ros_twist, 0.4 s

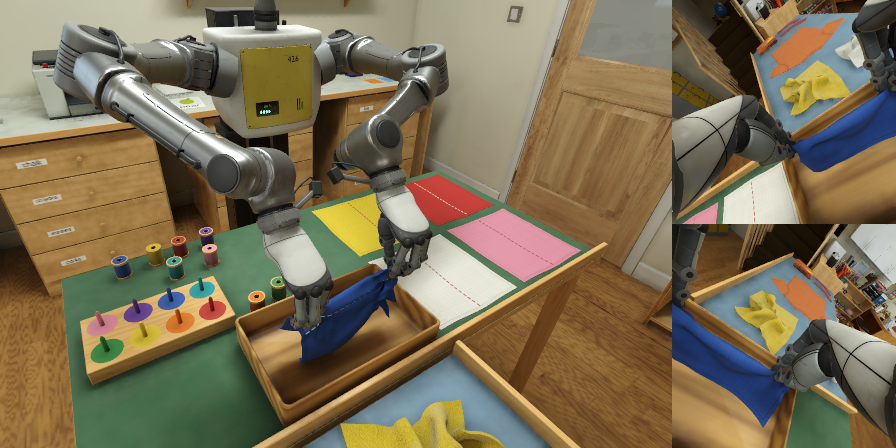R 778 -277 902, 0 0 -100, 100 -1 0, 0, tips 18 44 134, 26 54 136, 4 53 135, -11 51 131. L 773 -97 914, 0 0 -100, -100 1 0, 0, tips 17 -44 135, 26 -55 136, 6 -53 136, -11 -52 131. Base. Camera 1156 -494 1360, -69 47 -55, 55 84 4

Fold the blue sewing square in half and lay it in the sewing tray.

right_twist: {linear: {x: -0.002, y: -0.034, z: 0.034}, angular: {x: 0.00, y: 0.00, z: 0.00}}
right_gripper: {position: 0.000}
right_thumb: {thumb_x: 0.000, thumb_y: 0.000, thumb_z: 0.000}
right_index: {index_x: 0.000, index_y: 0.000, index_z: 0.000}
right_middle: {middle_x: 0.000, middle_y: 0.000, middle_z: 0.000}
right_ring: {ring_x: 0.000, ring_y: 0.000, ring_z: 0.000}
left_twist: {linear: {x: 0.011, y: -0.019, z: 0.014}, angular: {x: 0.00, y: 0.00, z: 0.00}}
left_gripper: {position: 0.000}
left_thumb: {thumb_x: 0.000, thumb_y: 0.000, thumb_z: 0.000}
left_index: {index_x: 0.000, index_y: 0.000, index_z: 0.000}
left_middle: {middle_x: 0.000, middle_y: 0.000, middle_z: 0.000}
left_ring: {ring_x: 0.000, ring_y: 0.000, ring_z: 0.000}
cmd_vel: {linear: {x: 0.000, y: 0.000}, angular: {z: 0.000}}
